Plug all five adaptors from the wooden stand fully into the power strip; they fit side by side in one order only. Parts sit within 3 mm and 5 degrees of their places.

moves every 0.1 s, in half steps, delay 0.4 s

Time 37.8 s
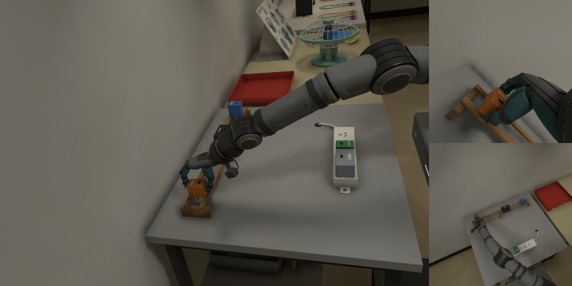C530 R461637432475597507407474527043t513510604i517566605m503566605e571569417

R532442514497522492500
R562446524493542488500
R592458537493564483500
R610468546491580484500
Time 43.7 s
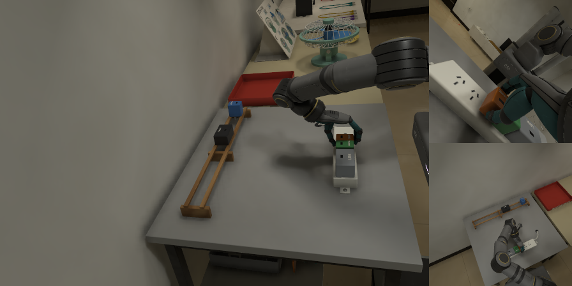C530 R565638459521597494594478473041t513512604i516565605m504565605e573567410

R500500503500500500500
R501498502
hold
hold
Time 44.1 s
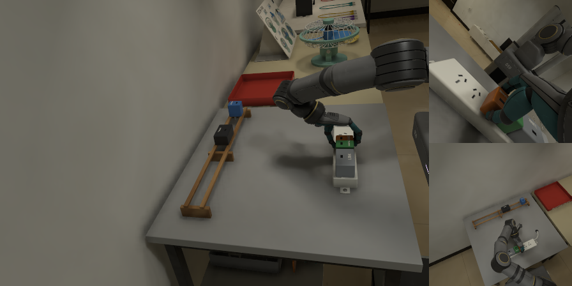C530 R565639459521598494594478473041t513512604i516565605m504565605e573567411

hold
hold
R503502500499500498500t503531492
Rt501516498i501490499m500494499
R503500500t500500499i500501500m500501500
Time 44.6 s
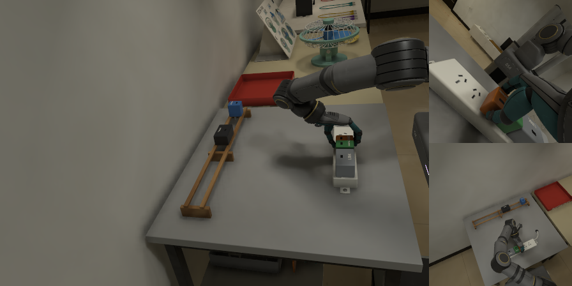C530 R565639459521598494594478473041t513512604i516565605m504565605e573567410

Rt500499500
Rt500499500i499502500m500502500
Rt500499500i500502500m500502500
Rt500498500i500503500m500504500
Rt500493500i501509500m500508500
Rt500491500i501509500m500508500
Rt500495500i501505500
R500500500t500499500
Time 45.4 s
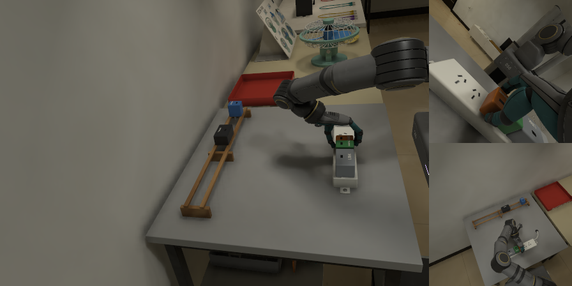C530 R565639459521598494594478473047t512508604i516568605m504568606e573567411

hold
R499500498
hold
hold
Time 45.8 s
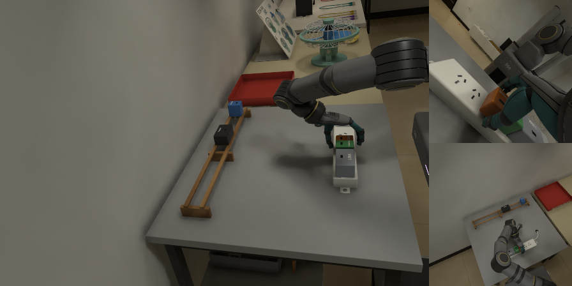C530 R565639459521597494594478473062t512501604i517576605m504576606e573567411

hold
hold
R500480503
R500456503
R494426509500498500500
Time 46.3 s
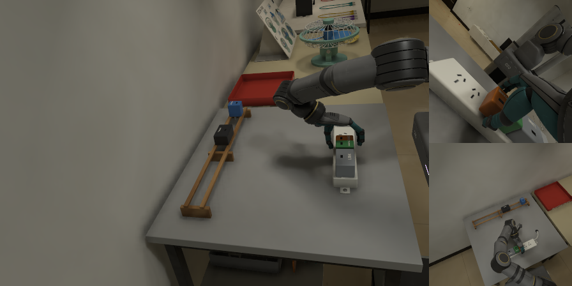C530 R565639459521597494594478473062t512501604i517576605m504576606e573567410

R488408514501490502500
R474420526500466500500
R460446534500440500500
R447472543499422498500
R439486549499412498500
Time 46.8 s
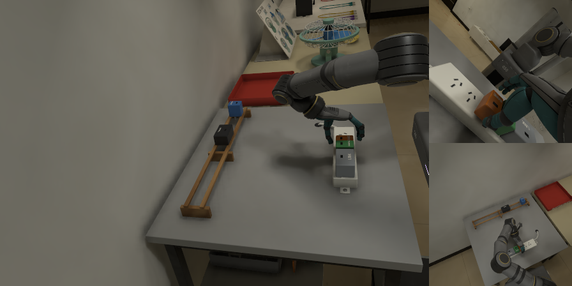C530 R564631460521598494594478473062t512501604i517576605m504576606e575562410

R437492553500410500500
R436494554500408503500e509500479
R436494554498408504500e512494476
R434494556496406505500
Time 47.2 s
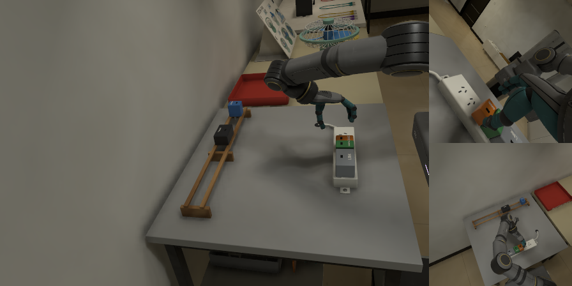C530 R558622465522598501597478504062t512501604i517576605m504576606e576560409

R434496558495406506500
R435496560493408508500
R435498560493408508500t500501500
R433498561492408506500
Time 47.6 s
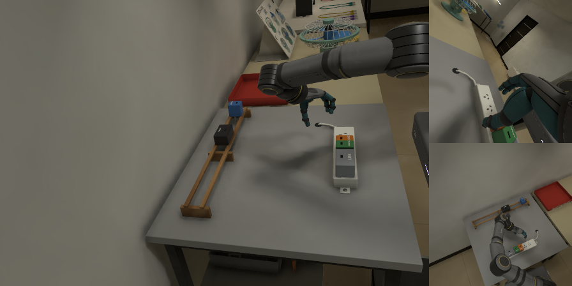C530 R547621474518598510583480552062t512501604i517576605m504576606e578559406

R430498561492408506500
R430500564491408504500
R428500565490408503500
R430502566488408501500
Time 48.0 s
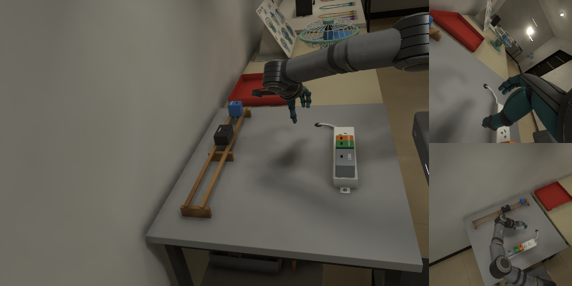C530 R537621484509599512547485587062t512502604i517576605m504576606e580554407

R428502568488408501500
R426504569490408503500
R423502571495406504500
R419502572500406507500
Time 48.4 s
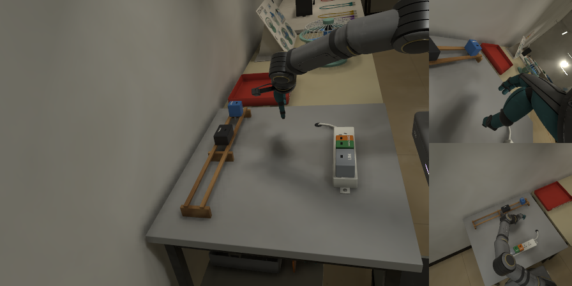C530 R525621494502600509498491600061t512502604i517576605m504576606e581547417

R416502574505408511500
R415502577508410514500
R416502579511416522500
R421498578512426531500
